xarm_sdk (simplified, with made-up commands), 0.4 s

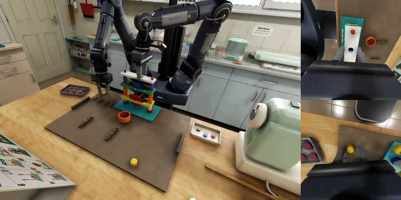R 370 -244 33, 0 0 -100, -26 96 0, 42. L 387 21 212, 0 1 -100, 100 -1 0, 40. Base. Camera 935 299 491, -77 -31 -56, -42 90 7
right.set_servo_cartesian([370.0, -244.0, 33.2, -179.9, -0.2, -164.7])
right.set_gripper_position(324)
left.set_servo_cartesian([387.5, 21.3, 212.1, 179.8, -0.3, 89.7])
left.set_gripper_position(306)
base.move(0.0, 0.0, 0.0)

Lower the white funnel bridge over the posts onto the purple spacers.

right.set_servo_cartesian([369.9, -244.8, 24.7, -179.9, 0.0, -164.7])
left.set_servo_cartesian([386.8, 21.5, 211.4, 179.8, -0.3, 89.7])
left.set_gripper_position(228)
base.move(0.1, 0.0, 0.0)
